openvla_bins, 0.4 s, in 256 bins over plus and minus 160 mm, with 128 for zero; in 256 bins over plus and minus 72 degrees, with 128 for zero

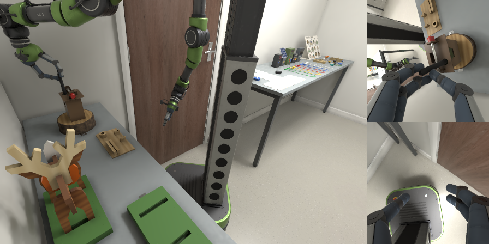R -117 -8 1267, -37 80 47, 16 -45 88, 70, tips 0 -44 145, 12 43 146, -12 43 146. L -526 -195 787, 59 60 54, -77 61 17, 1, tips 0 11 145, 12 -16 147, -12 1 143. Base. Camera 1312, 5 -85 -52

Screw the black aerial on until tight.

128 128 128 128 128 128 142 128 128 128 128 128 128 128 128 128 128 127 128 127 138 134 0 128 131 130 128 128 128 128 126 129 128 128 128
